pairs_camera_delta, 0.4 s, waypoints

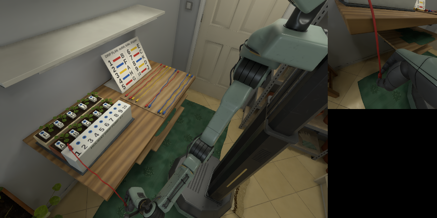R -199 506 845, -51 70 50, -21 -67 71, 7, tips 20 37 148, 21 74 149, 8 52 88, -13 48 78. Base. Camera 1613, 9 -69 -72

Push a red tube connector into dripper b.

position x=-4 y=+0 z=-1 grip=+1 thumb thumb_x=+0 thumb_y=+1 thumb_z=+0 index index_x=+0 index_y=-1 index_z=+1 middle middle_x=+0 middle_y=+0 middle_z=+1 ring ring_x=+0 ring_y=+0 ring_z=+2 | base forward=+0 left=+0 turn_left=+0.0
